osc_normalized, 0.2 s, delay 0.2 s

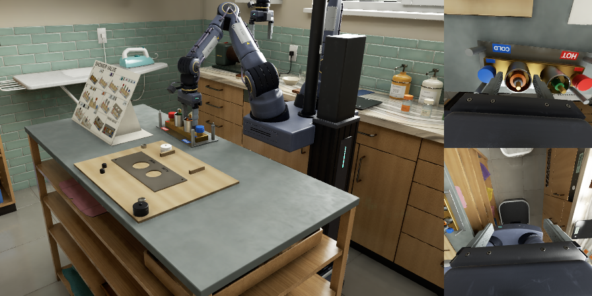R 348 -81 367, 0 0 -100, 0 -100 0, 110. L 255 412 74, 0 0 -100, 100 -6 0, 65. Base. Camera -947 1272 563, 70 -60 -38, -65 -76 1

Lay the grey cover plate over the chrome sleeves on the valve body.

[0.000, 0.003, 0.000, 0.000, 0.000, 0.000, -1.00, -0.051, 0.217, 0.009, -0.001, 0.002, 0.474, -0.19, 0.000, 0.000, 0.000]
